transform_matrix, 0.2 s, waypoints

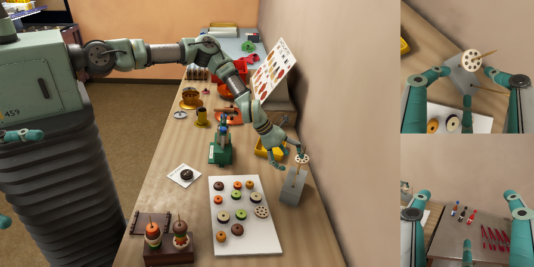R 500 -5 506, 63 77 -7, 76 -63 -14, 142, tips 0 -82 147, 71 41 147, -71 41 147. L 404 752 146, 44 49 -75, 65 40 64, 72, tips 0 44 147, 38 -22 147, -38 -22 147. Base. Camera 886 129 764, -73 38 -57, 47 88 -2
right matrix: 0.152 0.763 0.628 0.500 -0.030 -0.632 0.775 -0.005 0.988 -0.136 -0.073 0.506; gripper: 0.142; thumb: 0.000 -0.082 0.147; index: 0.071 0.041 0.147; middle: -0.071 0.041 0.147
left matrix: -0.615 0.654 0.441 0.404 0.776 0.403 0.486 0.752 0.140 0.641 -0.755 0.146; gripper: 0.072; thumb: 0.000 0.044 0.147; index: 0.038 -0.022 0.147; middle: -0.038 -0.022 0.147
base: 0.000 0.000 0.000

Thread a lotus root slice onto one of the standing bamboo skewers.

right matrix: 0.153 0.763 0.628 0.500 -0.029 -0.632 0.774 -0.005 0.988 -0.136 -0.074 0.506
left matrix: -0.615 0.650 0.446 0.406 0.777 0.403 0.484 0.761 0.135 0.644 -0.753 0.155; middle: -0.038 -0.022 0.146
